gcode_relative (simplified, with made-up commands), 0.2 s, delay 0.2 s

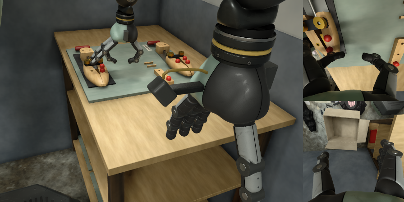R 376 -569 219, 0 0 -100, 0 100 0, 126, tips 0 -75 145, 23 74 147, 0 74 147, -23 74 147. L 467 67 73, -5 2 -100, 97 -22 -5, 39, tips 0 29 129, 23 -102 130, 0 -28 131, -23 -102 129. Base. Camera 182 -767 467, 38 76 -53, 91 -41 6

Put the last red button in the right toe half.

T2 G91 G1 X41.0 Y-26.0 Z1.6 A0.0 B0.5 C-7.4 S39.4
T2 M100 (ring) 0.0 -0.9 -1.1
